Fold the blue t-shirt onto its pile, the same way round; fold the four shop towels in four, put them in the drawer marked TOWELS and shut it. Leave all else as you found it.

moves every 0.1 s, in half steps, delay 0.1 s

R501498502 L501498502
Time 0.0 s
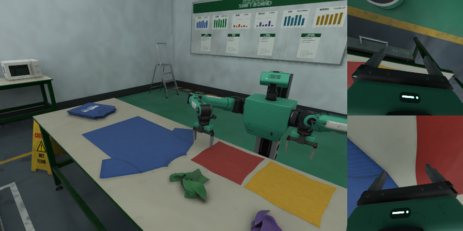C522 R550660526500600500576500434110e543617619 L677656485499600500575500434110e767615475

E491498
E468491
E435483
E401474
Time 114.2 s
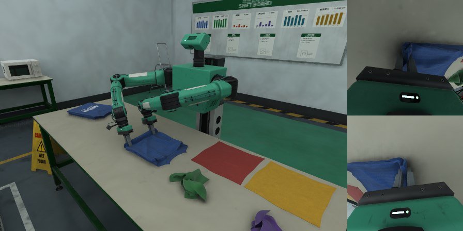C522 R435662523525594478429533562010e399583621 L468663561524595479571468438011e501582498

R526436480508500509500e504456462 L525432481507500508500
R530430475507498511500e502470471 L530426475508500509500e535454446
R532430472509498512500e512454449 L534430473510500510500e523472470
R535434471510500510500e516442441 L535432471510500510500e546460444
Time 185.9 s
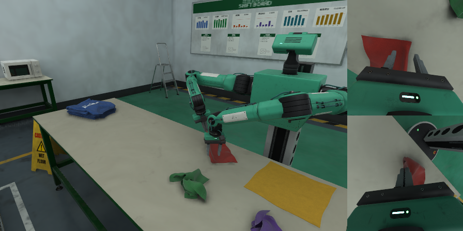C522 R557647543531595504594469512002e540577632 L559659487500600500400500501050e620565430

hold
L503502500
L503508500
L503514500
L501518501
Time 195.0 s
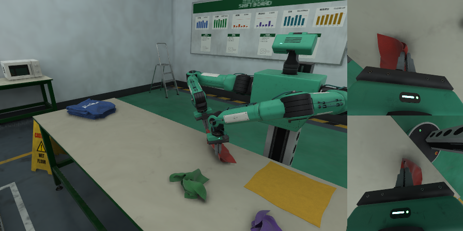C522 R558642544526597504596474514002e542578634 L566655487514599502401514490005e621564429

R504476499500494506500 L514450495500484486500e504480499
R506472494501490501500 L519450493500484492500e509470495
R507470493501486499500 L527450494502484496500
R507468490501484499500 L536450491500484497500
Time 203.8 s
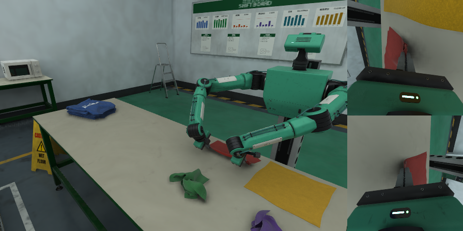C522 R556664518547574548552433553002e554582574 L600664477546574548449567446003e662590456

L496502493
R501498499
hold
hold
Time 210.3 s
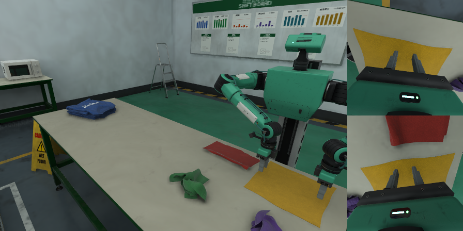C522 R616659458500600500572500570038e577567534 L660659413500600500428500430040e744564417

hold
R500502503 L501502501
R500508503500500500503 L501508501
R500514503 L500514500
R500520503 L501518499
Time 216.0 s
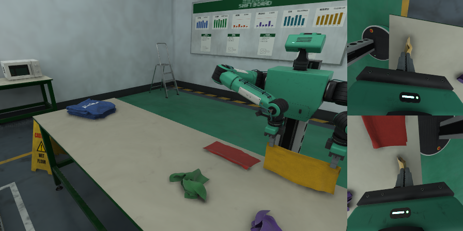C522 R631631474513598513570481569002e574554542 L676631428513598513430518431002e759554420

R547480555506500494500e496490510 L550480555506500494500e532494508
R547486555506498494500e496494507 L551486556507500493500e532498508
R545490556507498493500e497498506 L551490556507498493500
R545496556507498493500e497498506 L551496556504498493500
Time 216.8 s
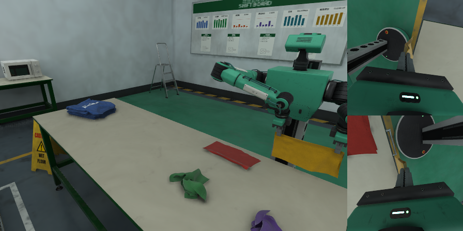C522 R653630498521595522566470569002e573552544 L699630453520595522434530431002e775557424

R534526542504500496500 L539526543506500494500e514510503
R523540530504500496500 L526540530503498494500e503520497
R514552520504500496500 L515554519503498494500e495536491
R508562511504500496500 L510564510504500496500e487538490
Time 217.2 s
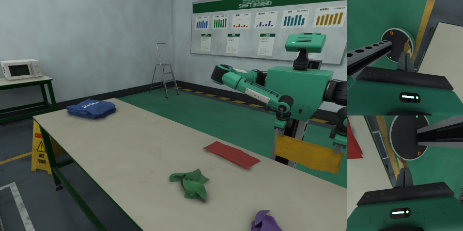C522 R657639503524594525565466568002e573557542 L704640459524594525435534432002e777561424

R504566507504500496500 L504568504504500496500
R490558496507500493500 L490558493506500494500
R475544480510500490500e496546498 L476544478509500492500
R460534464512500489500 L463534464512500489500e431506480
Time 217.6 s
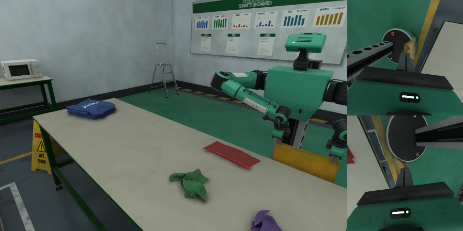C522 R656649501528591529563459566002e572567540 L702650457527592530437540434002e770566421

R453528457512498489500 L454528455512500489500
R453524454510500490500 L452524452510500490500
R454524455510500490500 L454522455509502489500
R454520455510500490500 L456518457509502489500
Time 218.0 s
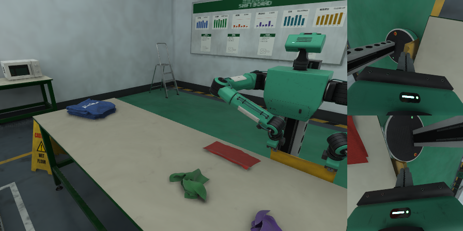C522 R646655491535586537560449562002e572576540 L693655447535586537440551438002e756568417

R453518457509500492500 L454516458509500492500e431512491
R453516457507500493500 L453514457507500493500e434508494
R456512457507500493500 L454512455506500494500
R456512457506500494500e523522475 L454512455506500494500
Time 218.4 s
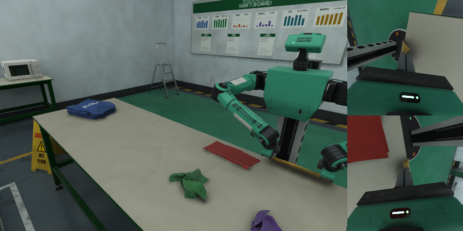C522 R637658481541581542556441559002e574583537 L683659437540581542443558442002e742570416

R454510455504500496500 L454510455506500494500
R454510455504500496500 L454510455503500494500
R454510455504500496500 L454510458502500496500
R454510455504500496500 L454510458504500496500e432522507
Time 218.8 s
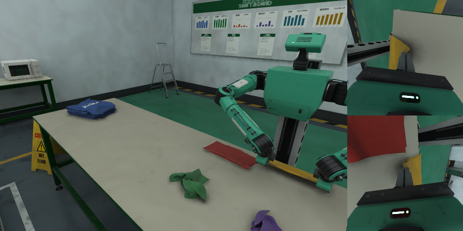C522 R625661470544577545554437556002e580587532 L672662426543578546446563444002e730574416

R456512457506500497500 L454510455504500496500
R458512459e552522459 L458510459503500497500
R464510465503498497500e556520460 L463508467503500497500
R472506474 L471506475
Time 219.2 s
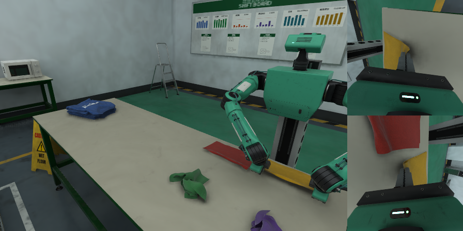C522 R617663462546575548552434554002e590592524 L664664417545575548448566446002e717579419

R482506484501500499500 L481506483500500497500
R490502493 L490502490
hold
hold
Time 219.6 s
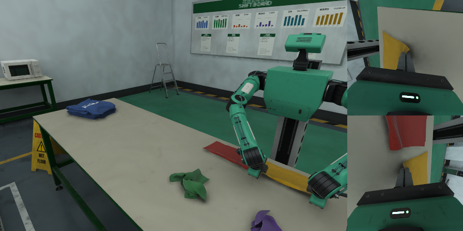C522 R615664459546574549551433554002e594594521 L661665414546574548449567446002e712581420

hold
hold
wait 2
R503498506
hold
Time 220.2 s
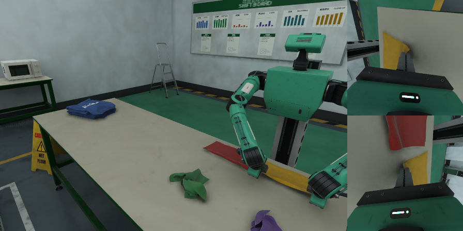C522 R615664459546574549552433554002e594594521 L661665414546574548449567446002e713581420

hold
hold
hold
R498496504500500500510 L500496503500500500510
R498494504 L500494503
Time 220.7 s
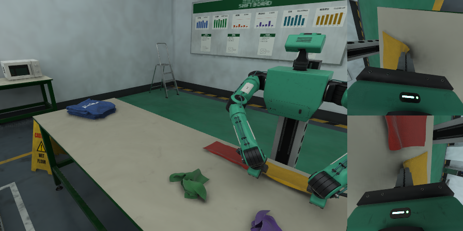C522 R615664459546574549552433553012e594594522 L661665414546574548449567446012e713581420

R500492503 L500492503
R501492504500500500506 L500492503500500500506
R500492503 L500492503
R499494501 L499492501
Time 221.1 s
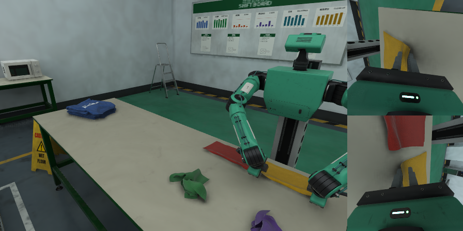C522 R615663459546574549552433553018e593593522 L661664414546574549449567446018e713581420

R493494496497500500500 L493492496499500501500
R486492488496500501505 L486492488497500503505
R481486483496500504500 L479488481496500504500
R478482480494500506503 L476484478494500506503e472498508
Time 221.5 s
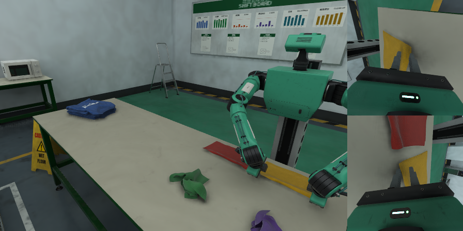C522 R611661455545576547553435555026e596593520 L658662411544576547447564445026e711581420

R483478485491500508500 L482478484491500508500e486486503
R489476494488500511503 L490474493488500511504e507476496
R494470500486500514500 L497468497486500514500
R497464500484500515503 L497464500484500515500
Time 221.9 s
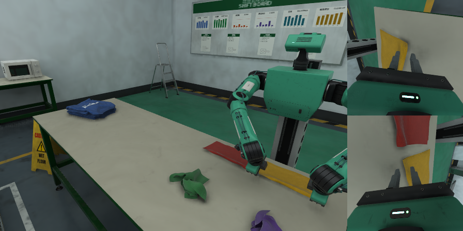C522 R609656453538584540558445560032e592587521 L656656408537584540442555440030e713575420

R497462500484500515500 L497460497484500515500
R497464500486500514500e477458514 L497464497487500512504
R497470500490500510500e489464508 L497470500490500510500
R499476501493500507500 L499476501493500507500
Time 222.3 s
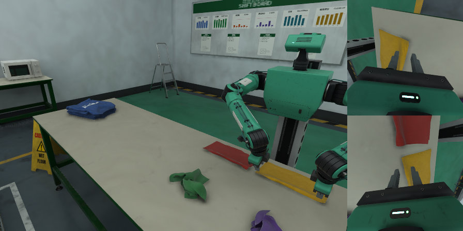C522 R609650452530590532562456565032e586577525 L655650408531589533438545435034e721569418

R499486501 L499486501496500504500
hold
L500498503
hold
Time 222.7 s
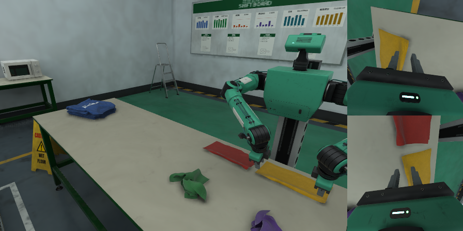C522 R608648452529591531563458565032e585575526 L655649408529591531437542435034e722567418

hold
hold
hold
L501498504
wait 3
B495500500
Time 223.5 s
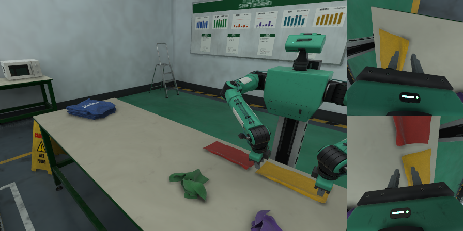C522 R609648452529591531563458565032e585575526 L655649408529591531437542435034e722567418

B483500500
B469500500
B462500500
B465500500
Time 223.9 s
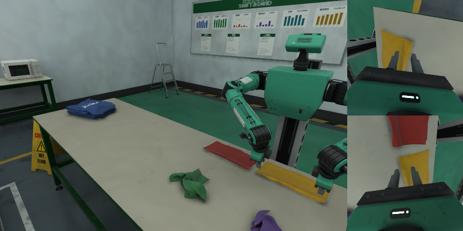C522 R614648458529590531563457565032e593575534 L661649414529590531437543435034e730567426

B479500500
L493506496
hold
hold
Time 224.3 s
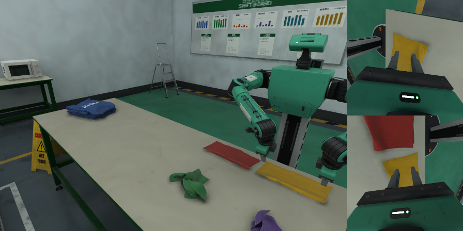C522 R619649463529590531563457565032e597576537 L666650419529590531437543435034e733568430

hold
hold
hold
hold
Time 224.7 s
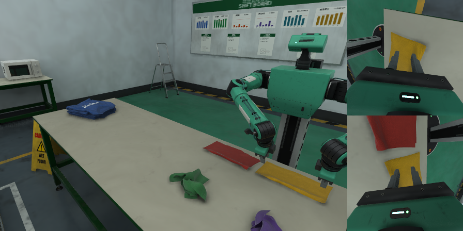C522 R620648464529591531563458565032e597575538 L667648420529591531437542435034e734567430

hold
hold
R501496507499500501500
R507494519494500506500 L498496510497494500500
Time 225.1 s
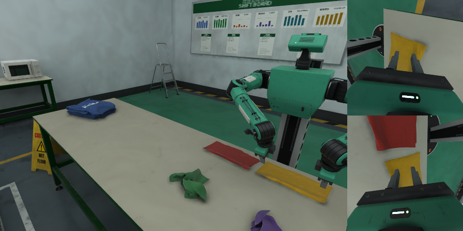C522 R620648464529591531563458565032e596575538 L666649420529590531437543435034e733567430

R513490531490500510500 L494496520493490501504
R520488550483500517500 L490494527490484501500
R526486561478500521500e452444557 L487492532487478501500
R528488564475500521500e461440554 L486492535484476501500
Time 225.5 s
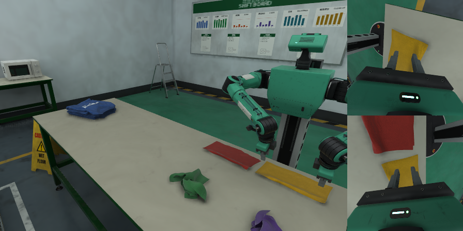C522 R623647472520596522566470569032e587566548 L665649423526592529444539427038e735565429

R528490561474500522500 L487494532484476501505
R526494559475500524500 L487496529484476501500
R526496556477500522500 L487496527486476500500
R524496551478500521500 L488498525487474501500e491488503
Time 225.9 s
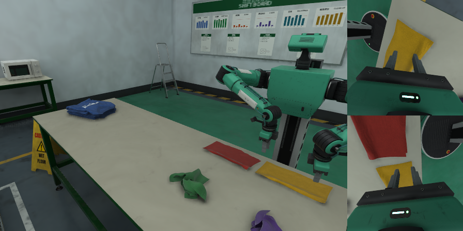C522 R629645485501600501569498572032e582554557 L661648430520596521460528413043e736562430

R524498546480500519500 L488498525487472501504e494488503
R526502544483500517500 L487498524487472501500e491490503
R527508546486500514500 L485498522490470501500e490488504
R526514544487500512500 L485500522490468501500e491494503
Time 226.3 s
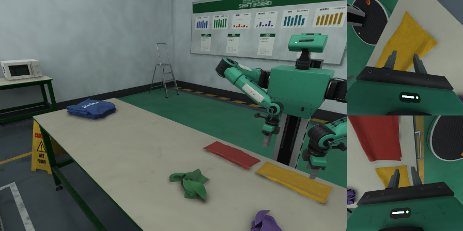C522 R635646495488599488568517571032e584546559 L658648435515597517479520404047e735559430

R525520543487500512500 L487500521490468501504e491494503
R525526543487500512500 L485500519491468503500e491492503
R525530540487500512500 L488500520490468501500
R522534537486500514500 L490500518490468501500
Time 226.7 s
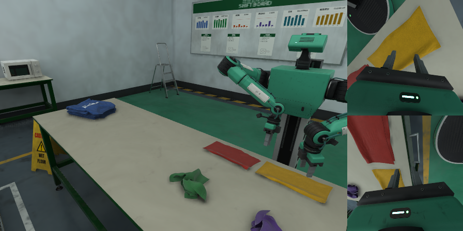C522 R640652503479595478566530569032e586546555 L655648439511599513503513401051e734557431

R519536532486500514500e523524464 L488500517490468501503
R516538529488500514500 L488500517490468501500
R515538524488500514500 L490500515490468501500
R511540520486500514500 L490500515491468503500e486488505
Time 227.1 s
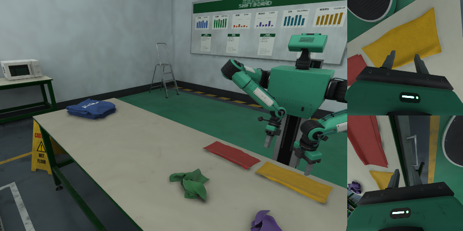C522 R643660509470590469563543565032e591552547 L653649442507599508526506404054e732555432

R509544519486500514500 L490502515491466503503
R508550514487500512500 L491502514493466504500
R507556513487498512500 L490500513494468503500e494506500
R505564511487498512500e507596482 L490500513494468503500
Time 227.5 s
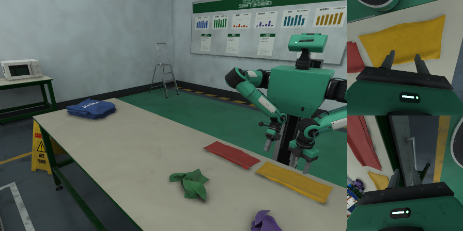C522 R645669512463584461559554561032e596565539 L651649444504600504547502412057e731553432

R505568511487500512500e493626501 L491502514494468503500e490504501
R501570510487500512500e487634518 L493500513494470503500e491498503
R501564507488500511500e490622527 L493500510496474504503e490496504
R501550504491500508500e489596529 L496498507497478503500
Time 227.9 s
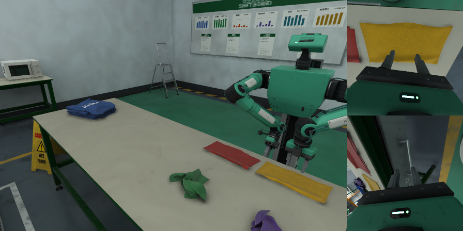C522 R646684513455577454553564555032e595592541 L649650446501600501565500424059e729552433

R501536504493500507500e491572528 L498500507499484501500
R500518503e494542520
Re497514508
hold
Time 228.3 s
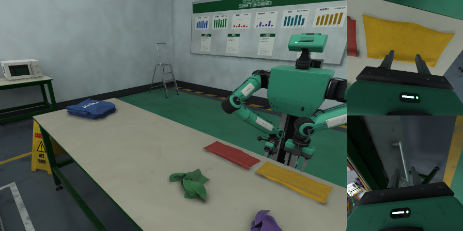C522 R646691513452573451551568553032e594602545 L648650447500600500572500431060e729552433

hold
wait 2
R500500500
hold
hold
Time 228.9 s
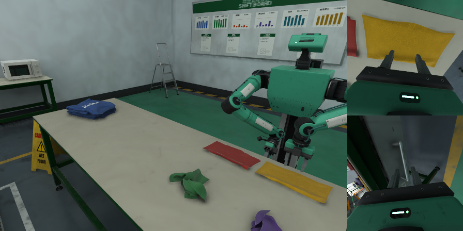C522 R646691513453573451551568553032e594602545 L648650447500600500572500431060e729552433

hold
R496504498e494506508
R492512494e488516517
R486520488e482526528
R485524484e481534535
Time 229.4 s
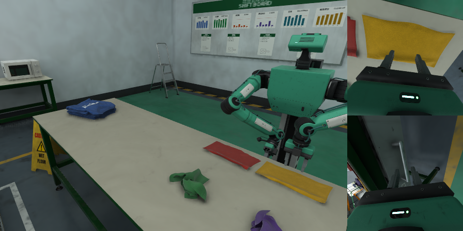C522 R644693511453573451551568553032e592605548 L648650447500600500572500431060e729552433

R482526484e482538539
R482526484e484540541
R482524484e485536539
R485522487e489536538
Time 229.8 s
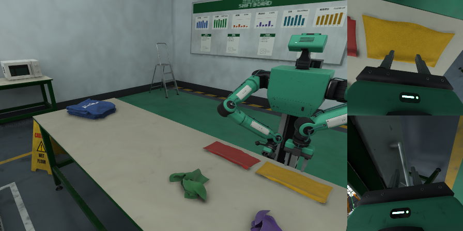C522 R641698508452573451551568553032e589614556 L648650447500600500572500431060e729552433

R490516490e492530530
R493512493e495522521
R497506497e497510511
hold
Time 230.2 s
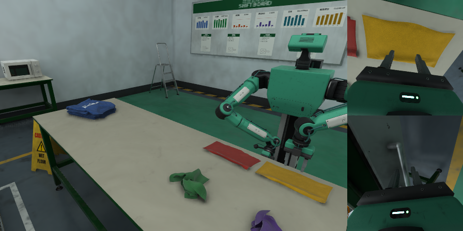C522 R638702505453573451551568553032e588618561 L648650447500600500572500431060e729552433

hold
R500498503500500500468
hold
R500498500
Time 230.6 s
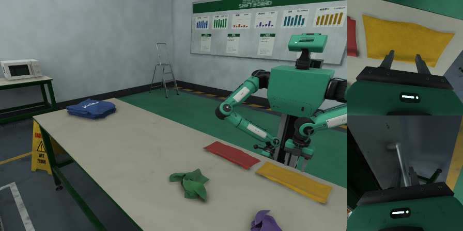C522 R638702505452573451551569552012e588618561 L648650447500600500572500431060e729552433

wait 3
R506502506
R510502510
R517502517
R522500523
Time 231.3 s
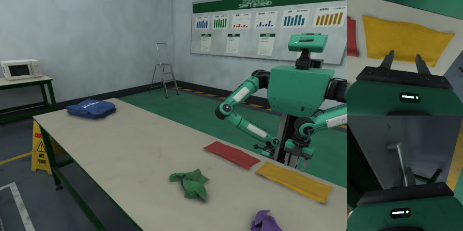C522 R638702506452573451551569552012e588619561 L648650447500600500572500431060e729552433

R526500527
R525500526
R521500522
R519500520
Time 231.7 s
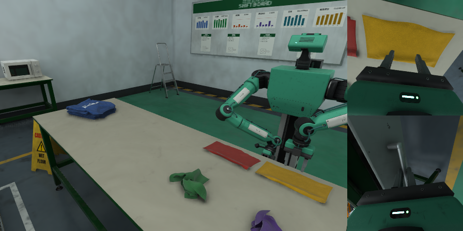C522 R643702510452572450551569552012e590622561 L648650447500600500572500431060e729552433

R515500516
R512502513
hold
hold
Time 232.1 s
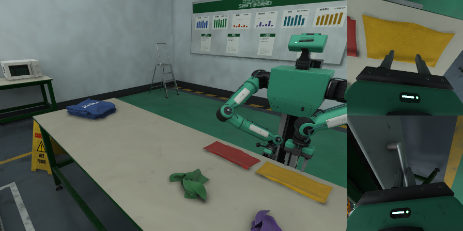C522 R645702512452572450551569552012e590623561 L648650447500600500572500431060e729552433

hold
R511500512
R519500520e507506496
R530500532e511512495
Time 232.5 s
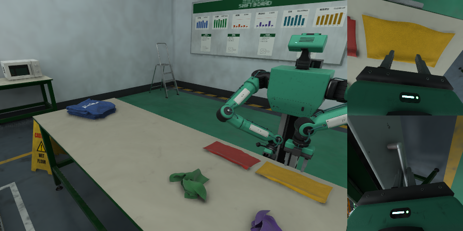C522 R646702514452572450551569552012e591624561 L648650447500600500572500431060e729552433

R536500538e514518497
R539500540e516522499
R539500540e518522499
R539500540e518522499
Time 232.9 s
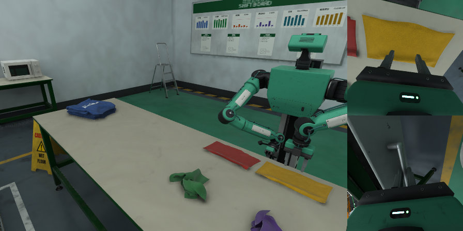C522 R654702522452572450551569552012e595628561 L648650447500600500572500431060e729552433

R539500540e520522500
R539500540e520524500
R539500540e520524500
R539498540e521524499
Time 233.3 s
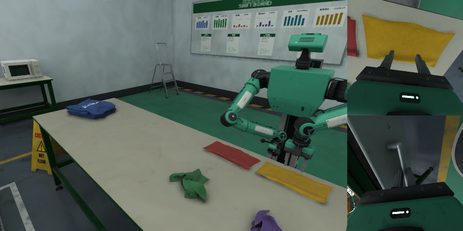C522 R661702529452572450551569552012e599634560 L648650447500600500572500431060e729552433

R539498540
R536498538
R530498535
R525498529
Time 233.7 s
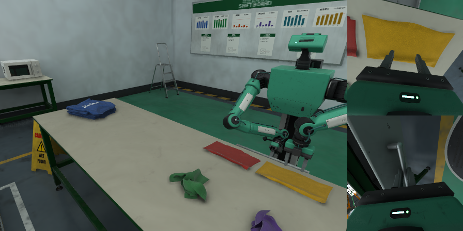C522 R668702536452573451551569552012e604639561 L648650447500600500572500431060e729552433

R518498522
R511498514
hold
hold
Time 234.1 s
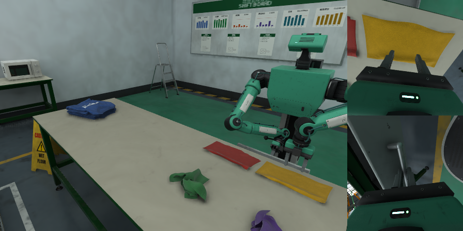C522 R669702538452573451551569552012e606641561 L648650447500600500572500431060e729552433

hold
Re495506513
Re491526545
R504498504e490542573
Re494548583
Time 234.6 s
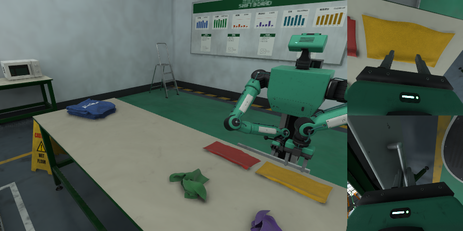C522 R669702538452573451551569552012e605646570 L648650447500600500572500431060e729552433

Re500546586
Re505544586
Re511542587
Re516540587
